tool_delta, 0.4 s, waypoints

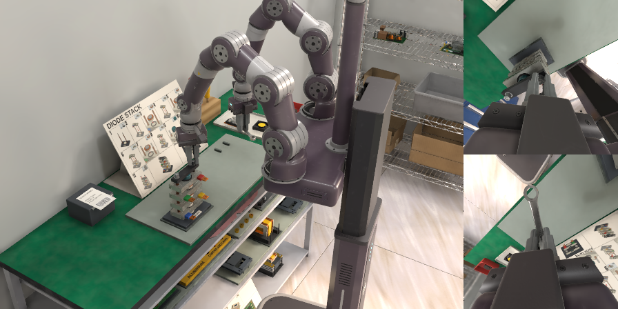R 37 1112 1864, 0 100 0, -89 0 -45, 13. L -132 1113 1654, 0 100 0, 96 0 27, 12. Base. Camera 1324, 0 55 83, 100 0 0

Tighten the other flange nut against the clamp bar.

R500500500500500500487 L498499501500500553488 B500500500
